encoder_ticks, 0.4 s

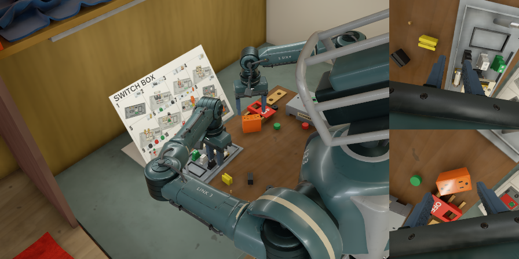R joints 97 41 -103 82 -83 83 -100, 537 -244 105, 0 0 -100, 64 77 0, 76. L joints 88 11 -93 80 88 -86 -19, 485 -5 77, 0 0 -100, 100 4 0, 30. Torso joints 393. Base. Camera -182 577 957, 61 -47 -64, -68 -72 -12
3157,2518,881,2980,1100,2994,906,76,3046,2173,991,2957,3051,1069,1835,30,393,0,0,2048

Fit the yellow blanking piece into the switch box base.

3157,2518,881,2979,1100,2994,906,76,3037,2226,991,3112,3037,1067,1885,30,393,0,0,2048
